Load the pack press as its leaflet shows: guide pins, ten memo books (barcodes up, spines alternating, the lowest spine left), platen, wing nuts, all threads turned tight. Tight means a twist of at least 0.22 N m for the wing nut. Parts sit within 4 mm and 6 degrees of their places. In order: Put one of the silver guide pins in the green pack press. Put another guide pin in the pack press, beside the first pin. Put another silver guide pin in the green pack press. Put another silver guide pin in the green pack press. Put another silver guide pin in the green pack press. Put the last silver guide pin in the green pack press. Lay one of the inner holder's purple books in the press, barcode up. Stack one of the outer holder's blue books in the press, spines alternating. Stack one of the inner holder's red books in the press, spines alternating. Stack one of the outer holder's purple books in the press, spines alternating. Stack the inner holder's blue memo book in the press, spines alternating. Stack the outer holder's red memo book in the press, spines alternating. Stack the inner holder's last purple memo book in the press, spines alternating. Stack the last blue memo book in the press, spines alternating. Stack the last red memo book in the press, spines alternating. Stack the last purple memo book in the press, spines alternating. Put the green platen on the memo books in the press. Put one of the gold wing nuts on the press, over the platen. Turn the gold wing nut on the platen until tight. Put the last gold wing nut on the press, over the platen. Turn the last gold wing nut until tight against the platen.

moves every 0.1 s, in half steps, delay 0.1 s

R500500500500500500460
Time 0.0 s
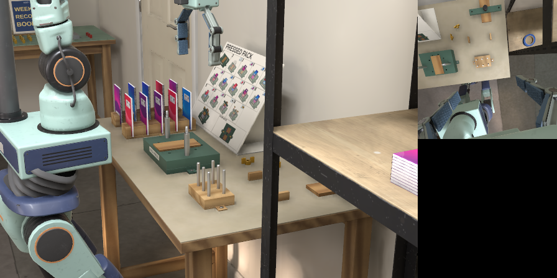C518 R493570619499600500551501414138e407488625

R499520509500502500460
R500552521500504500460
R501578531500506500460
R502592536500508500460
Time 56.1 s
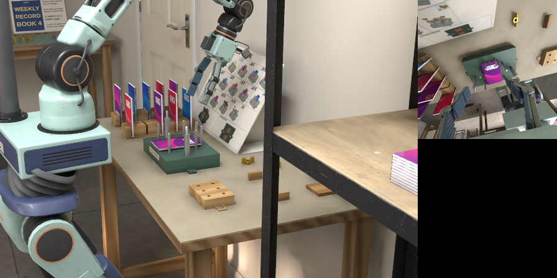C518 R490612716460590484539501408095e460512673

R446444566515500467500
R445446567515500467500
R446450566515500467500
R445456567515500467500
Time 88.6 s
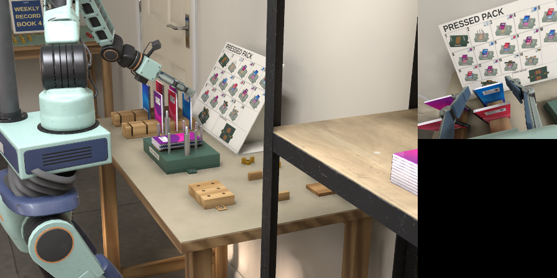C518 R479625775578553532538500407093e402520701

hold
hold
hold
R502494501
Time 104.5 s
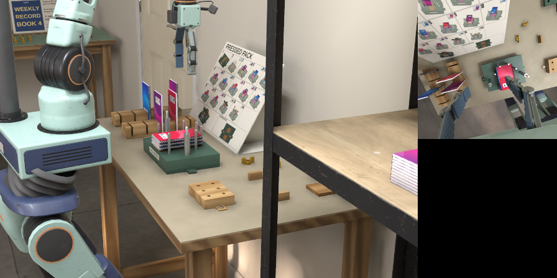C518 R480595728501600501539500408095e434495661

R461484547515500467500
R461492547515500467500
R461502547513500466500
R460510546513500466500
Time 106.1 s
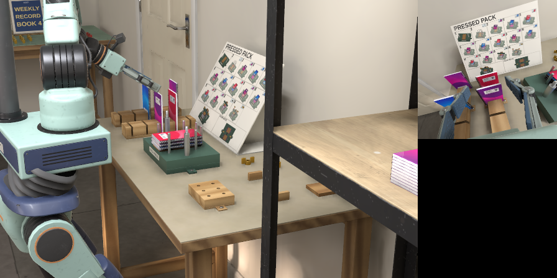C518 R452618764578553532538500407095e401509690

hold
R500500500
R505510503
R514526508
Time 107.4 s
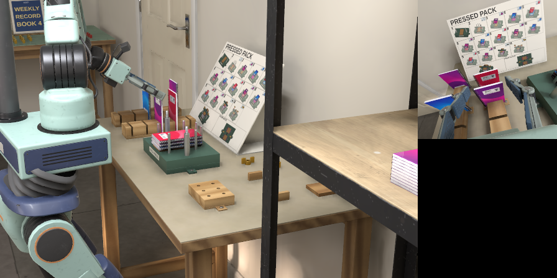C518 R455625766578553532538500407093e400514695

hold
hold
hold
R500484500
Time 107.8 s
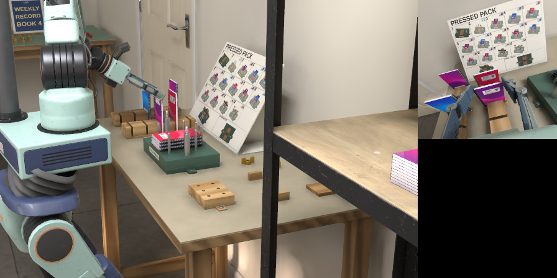C518 R455625765579553532538500407078e400514695

R500456500
R500428500
R502412501
R502404501499500502500
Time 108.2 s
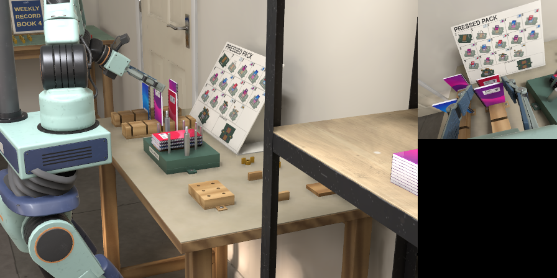C518 R455613765578553532538500407078e403506687

R503400499
R513408489497500510500
R527430477492500521500
R539454465487500530500
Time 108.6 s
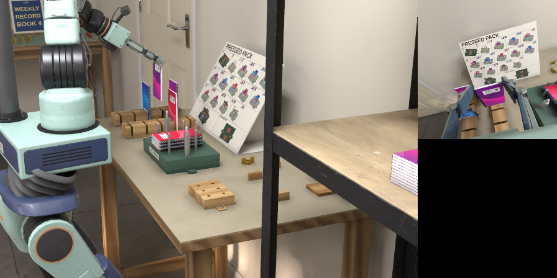C518 R457593763575559531538500408078e409496671

R541480461486500531500
R541498461486500531500
R539508460486500531500
R539512460486500531500
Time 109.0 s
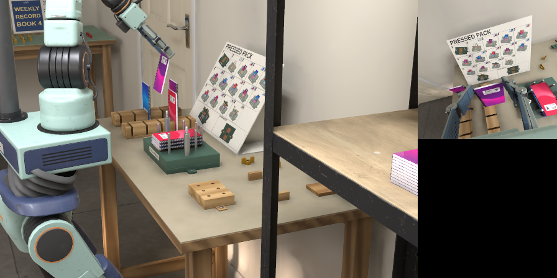C518 R466590754558578524538500408078e417492661

R539514460485500533500
R539518460485500533500
R537522457485500533500
R535524456486500531500
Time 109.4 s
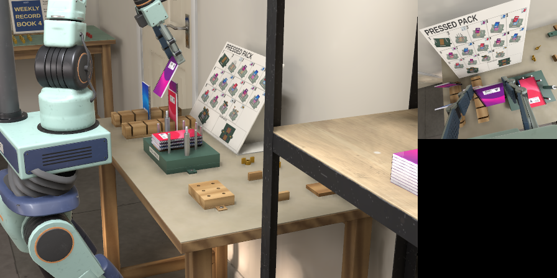C518 R473593746539591516538499408078e422492660

R533526455486500531500
R533528455485500533500
R531530455485500533500
R527534453485500533500
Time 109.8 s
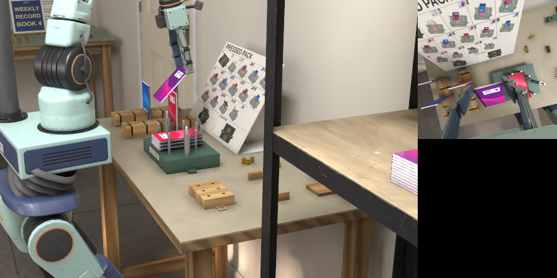C518 R480599737515599506539500408078e431494662

R525536452485500533500
R524536451485500533500
R520538449485500533500
R518540448485500533500e557540529
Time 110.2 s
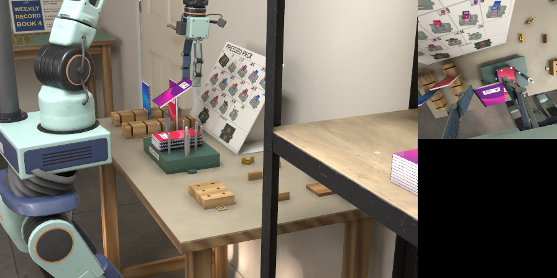C518 R487607725486599494539500408078e447502669

R517540447485500533500e560544528
R513548450486500531500
R509560448486500531500
R506566457488500525500
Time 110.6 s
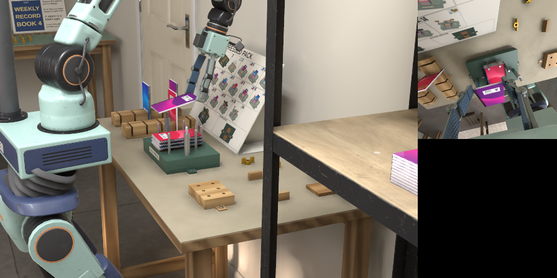C518 R490617714462591484539501408078e461513674

R502564476492500514500
R501548491
R499522497
hold
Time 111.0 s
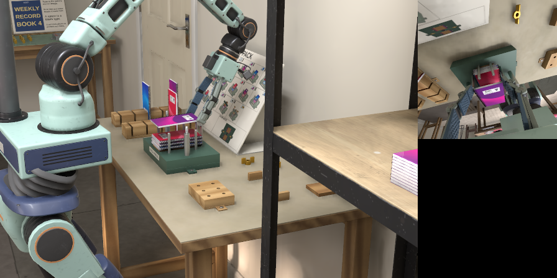C518 R491629709453586480539500408078e467520677

hold
hold
R501514503501500498500
R502530504503500495500
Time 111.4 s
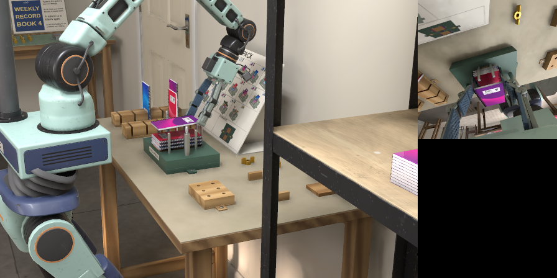C518 R491629709454586480539500408078e467520677

R501534505
R501528503
R501516503
R500506500
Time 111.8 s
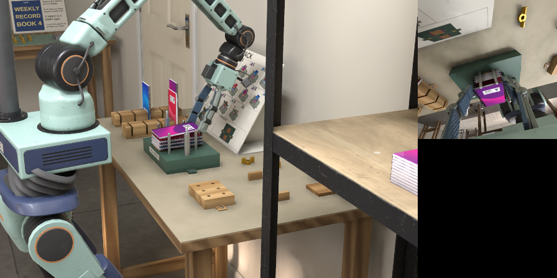C518 R491635710455588481539500408078e468522678

hold
hold
R502500501500500500517
hold
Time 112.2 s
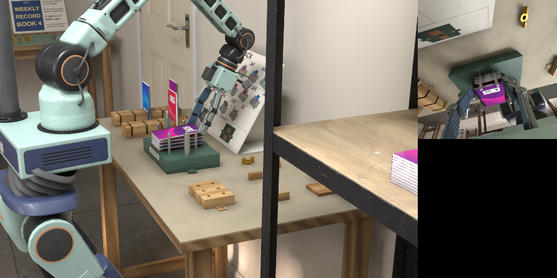C518 R491636710455587481539500408078e468522678

R500500500
hold
hold
hold
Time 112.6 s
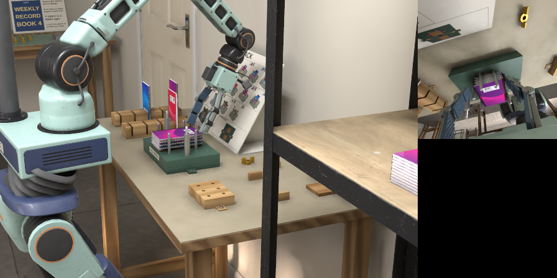C518 R491636710455587481539500408095e468522679

R500494500
R505464503
R509432508501500498500
R506410517503500495500
R495408529504500489500
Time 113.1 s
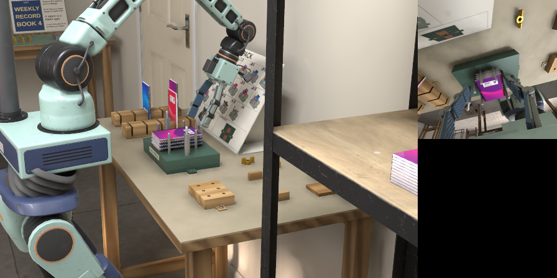C518 R492628711456588482539500408095e466519677

R479414548509500480500
R467428562512500472500
R458446568514500469500
R454458571514500469500
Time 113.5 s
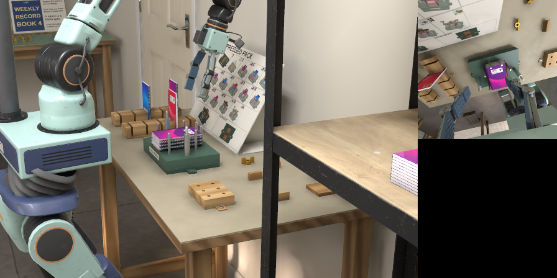C518 R488610720470595488539500408095e453507673

R453460572515500467500
R453464572516500465500
R452470571515500467500
R452476571515500467500
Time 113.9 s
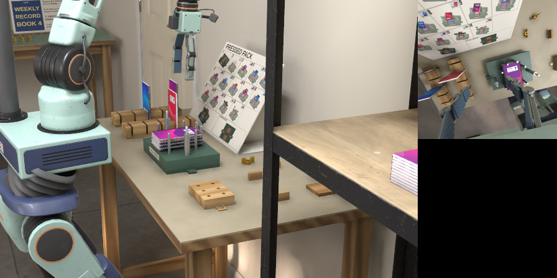C518 R477600738498600499539500408095e434497669

R454484571515500467500
R452490571516500465500
R449498572516500465500
R450504570515500467500
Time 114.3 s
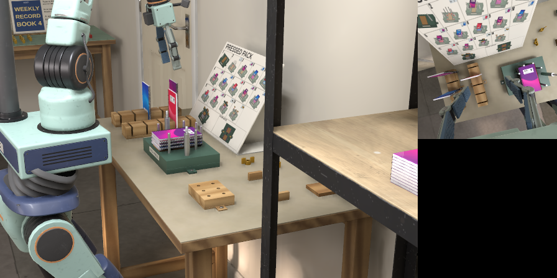C518 R468597751521597508538500408095e426496669

R453512570515500467500
R453520570515498467500
R453526570515498467500
R452532571516500465500
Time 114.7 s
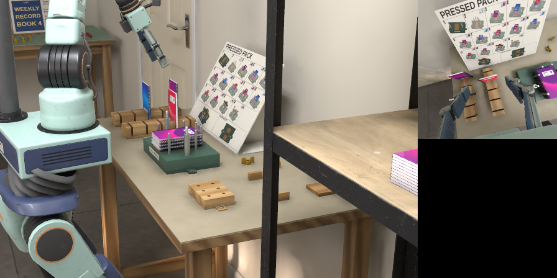C518 R457600767545588518538499408095e415499677

R452536571516500465500
R452538571516500465500
R457538570516500465500
R459540567515500467500
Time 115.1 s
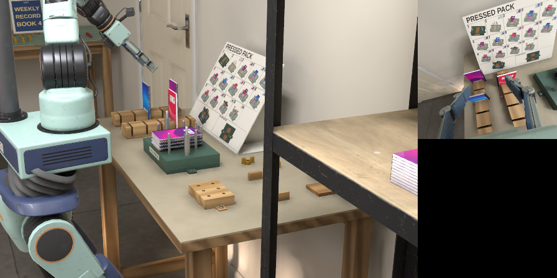C518 R447607783565571527538500408095e400510690

R473546551511500474500
R486550531507500483500
R496534514
R502510504502498497500
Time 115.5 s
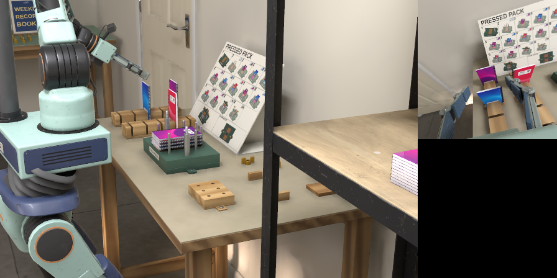C518 R440618795578554532538500407095e386528702

hold
hold
R507522500499500502500
R513538498
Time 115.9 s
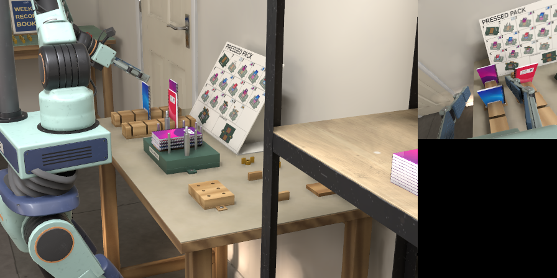C518 R440618795578553533539500408095e386528703

R513536501
R511522502
R506510501
hold
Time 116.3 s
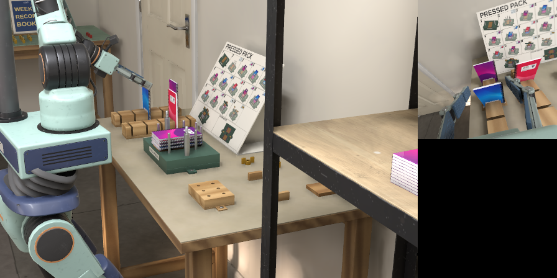C518 R443625795578553533538500408095e386532705

hold
R500500500500500500477
hold
hold
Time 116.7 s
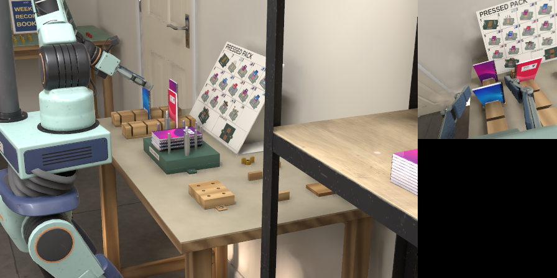C518 R443625795578554533538500408087e386532705

hold
hold
hold
R500496500
R500470500
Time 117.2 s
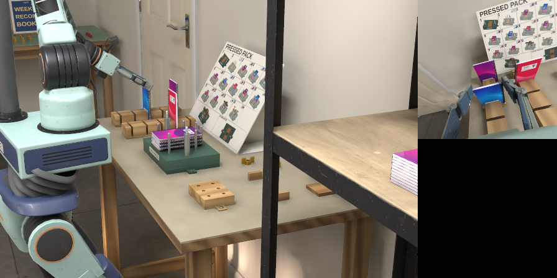C518 R443625795578553533538500408078e386532705

R500440500
R500416500
R500406500
R501400498499500502500
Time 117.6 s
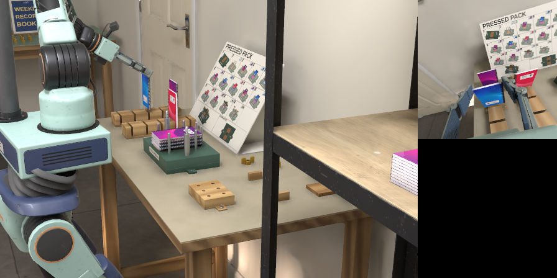C518 R443611795578554533539500408078e387525701

R507400492498500503500
R524414475495502513500
R539438453489502524500
R549468439487500530500
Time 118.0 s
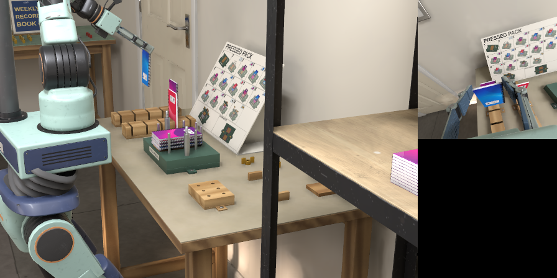C518 R447590789572563530538500408078e398509689

R552492433488500532500
R552508433485500533500
R552512433484500535500
R553516432484502535500
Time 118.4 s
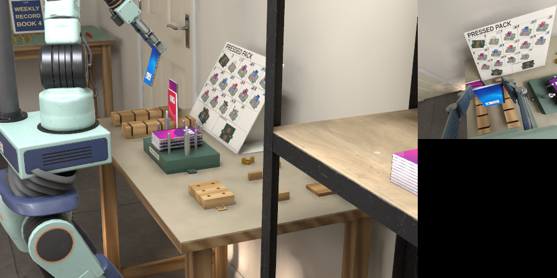C518 R459590774553581523539500408078e412500678

R551518432485502533500
R549522431485500533500
R548522429485500533500
R546526429485500533500
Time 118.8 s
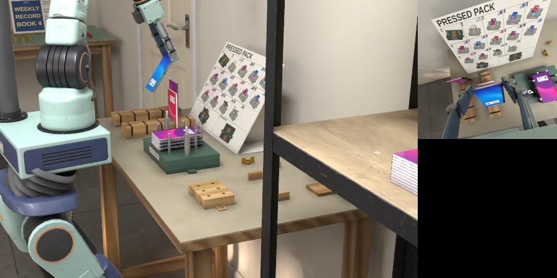C518 R469595759531594513539500408078e423497672

R546528429484500535500
R544530428485502533500
R542532427485500533500
R540536424485500533500
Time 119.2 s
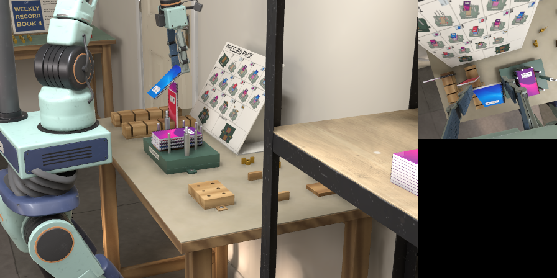C518 R478601744505600503539501408078e434498671

R537538424484500535500
R532540424484500535500
R531540423485500533500
R529540422485500533500
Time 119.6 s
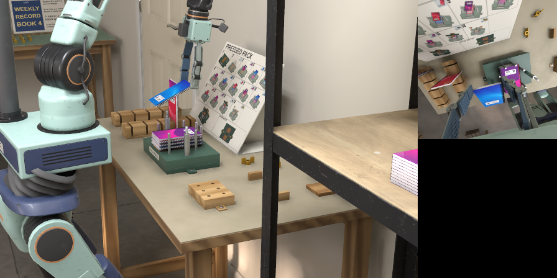C518 R486610727479597493539501408078e448504672

R526542423485500533500
R522552425485500530500
R518560429487500527500
R510564455492500518500
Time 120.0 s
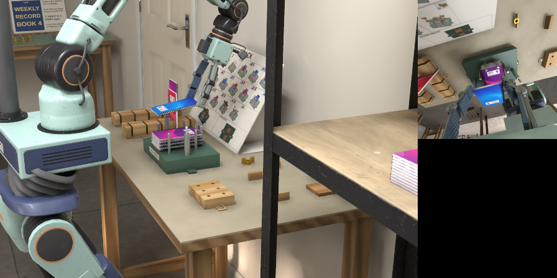C518 R491620711457589483539501408078e463514674

R503562479495500509500
R500536496
R501510498
hold
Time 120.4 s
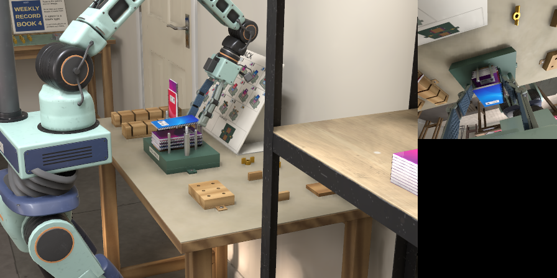C518 R491629708453586481539501408078e467519676

hold
R502514501501500498500
R503528499502500497500
R501530498
